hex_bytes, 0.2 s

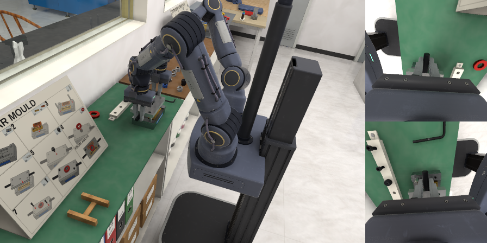R -38 637 1137, -1 100 -1, 96 0 -27, 15. L -93 639 938, 1 100 0, -96 1 27, 15. Base. Camera 724, 7 56 82, 99 -13 0

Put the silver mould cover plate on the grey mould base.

8E2800821800800800FFF7178048287E880D814FFF800800800
